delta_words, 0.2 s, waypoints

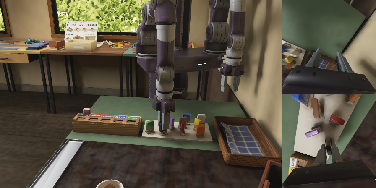R 93 470 862, 0 100 -1, 43 -1 -90, 20. L 424 379 1053, 0 100 0, 99 0 16, 50. Base. Camera 525, 0 36 93, 100 0 0

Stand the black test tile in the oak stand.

R right 0 close 4 L right 0 B500500500
